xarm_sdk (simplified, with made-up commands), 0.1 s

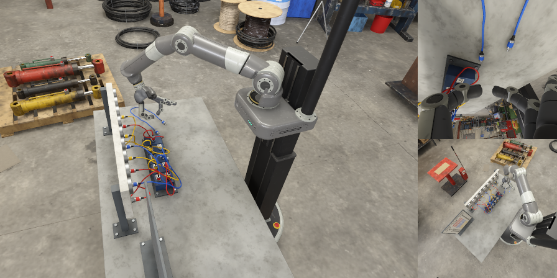R 475 -358 960, -32 44 -84, -91 -39 14, 18, tips 0 -22 158, 30 123 159, 0 20 160, -30 125 157. Base. Camera 730 868 1989, -32 -65 -69, -93 37 8
arm.set_servo_cartesian([474.7, -358.2, 960.1, 170.6, 31.9, -71.6])
arm.set_gripper_position(101)
arm.move_thumb(0.0, -21.9, 157.8)
arm.move_index(30.3, 123.0, 158.5)
arm.move_middle(0.0, 19.6, 159.9)
arm.move_ring(-30.3, 124.7, 157.1)
base.move(0.0, 0.0, 0.0)

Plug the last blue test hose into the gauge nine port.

arm.set_servo_cartesian([474.5, -358.4, 923.0, 170.8, 31.8, -71.4])
arm.move_thumb(0.0, -22.1, 157.7)
arm.move_index(30.3, 125.1, 156.6)
arm.move_middle(0.0, 20.1, 159.9)
arm.move_ring(-30.3, 125.1, 156.7)
